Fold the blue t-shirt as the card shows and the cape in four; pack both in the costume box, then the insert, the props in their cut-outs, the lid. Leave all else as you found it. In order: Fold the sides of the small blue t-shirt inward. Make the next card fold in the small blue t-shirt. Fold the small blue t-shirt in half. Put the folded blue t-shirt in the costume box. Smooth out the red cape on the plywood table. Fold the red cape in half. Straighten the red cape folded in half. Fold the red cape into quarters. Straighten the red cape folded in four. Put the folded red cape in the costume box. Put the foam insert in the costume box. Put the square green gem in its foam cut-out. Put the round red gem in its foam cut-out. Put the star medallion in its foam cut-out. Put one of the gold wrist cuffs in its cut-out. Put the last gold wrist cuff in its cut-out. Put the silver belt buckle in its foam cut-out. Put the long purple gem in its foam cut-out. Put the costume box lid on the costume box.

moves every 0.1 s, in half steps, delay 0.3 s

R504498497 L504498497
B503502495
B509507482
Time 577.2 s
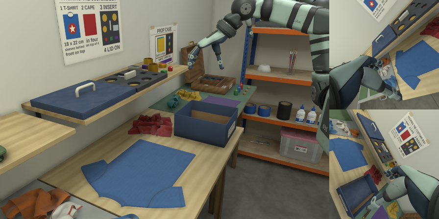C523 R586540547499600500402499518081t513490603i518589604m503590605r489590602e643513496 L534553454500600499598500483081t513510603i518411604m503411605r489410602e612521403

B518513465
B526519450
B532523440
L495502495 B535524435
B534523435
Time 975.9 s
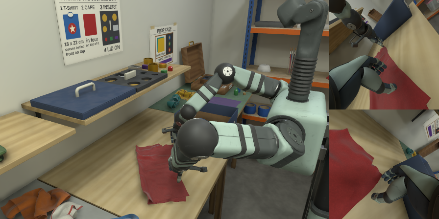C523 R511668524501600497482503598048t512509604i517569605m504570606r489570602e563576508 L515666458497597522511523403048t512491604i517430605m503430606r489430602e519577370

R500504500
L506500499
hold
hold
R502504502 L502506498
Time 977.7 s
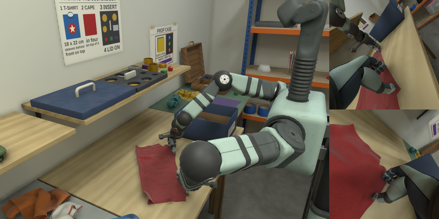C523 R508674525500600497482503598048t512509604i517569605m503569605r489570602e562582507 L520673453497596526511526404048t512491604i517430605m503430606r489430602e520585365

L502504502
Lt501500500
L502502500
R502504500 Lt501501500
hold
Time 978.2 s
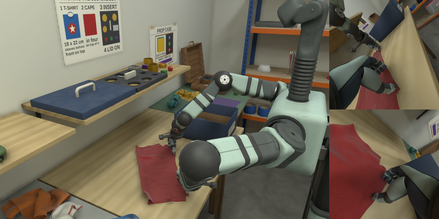C523 R508675525500600497482503598048t512509604i517570605m503570605r489570602e561582507 L520673453497597526511526404048t512491604i517430605m503430606r489430602e519585366

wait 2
R503504504i501500500
R502504508
R500504512m500501501
R499504516
R499504516i500502500m500502501 L502504502
R499504516 Lt501502501
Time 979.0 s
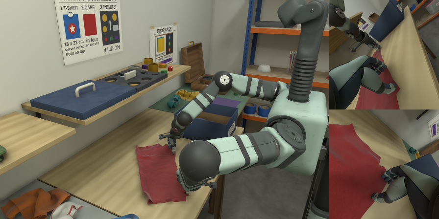C523 R508675526500600497482503598047t512509604i518568605m503569605r489570602e561582507 L520673453497597526511526404048t512490604i517430605m503430606r489430602e519585366

R500504518m500503501 L502502500
R500504520
R500504518i500502501m500505501 Lt501502500
R500504518i500503501 Lt501503500
R501504516m500506501 Lt501504500
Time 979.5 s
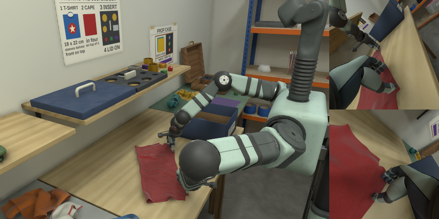C523 R507675530500600497482503598046t512509604i518569605m504567605r489570602e562583509 L520673453497597526511526404047t513490605i517430605m503430606r489430602e519585366

R502506512 L502504500
Rm500505501 Lt500505500
R503506505i500504500 Lt500506500
hold
Rm499505501
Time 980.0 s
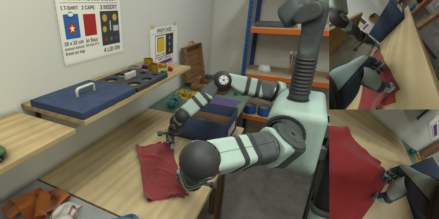C523 R506675533500600497482503598047t512509604i518568606m504569605r489570602e562583510 L520673453497596526511526404046t513489605i517430605m503430606r489430602e519585366

Ri500505499 Lt499507500
hold
Lt499507499
Ri500501500m500506501 Lt499507499
Ri500498500 Lt499507499
Ri500497500
Ri500497500m500507501 Lt499506500
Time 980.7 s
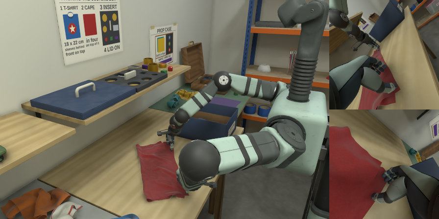C523 R506675533500600497482503598049t512509604i518573605m503569605r489570602e562583510 L520673454497596526511526404048t513491604i517430605m503430606r489430602e519585366

Ri500497500
Rt500501500m500504501r500499500
R505500503t500502500m500501500r500496500
R503494504t501508499i500496500m500498500r500494500
R501482504500498500500t500501500i500499500m500500501r500499500
R500470502t500505500i500496500m500498500r500498500 Lt499504501
R495474503502498502500t500501500i500499500
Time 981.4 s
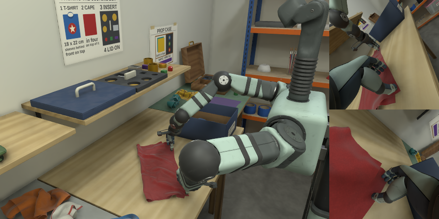C523 R507675533500600497482503598047t512510604i518569605m504569605r489569602e562583511 L520673454497596526511526404049t513492604i517430605m503430606r489430602e519585366

R487482509502496502500t500499500m500498500r500498500
R475490517502494500500t500506500i500497500m500498500r500496500 Lt500503500
R465494528502494500500t500501500i500498500r500499500
R459498529502494502500t500502500i500499500
R457498529502494502500t500498500m500498500
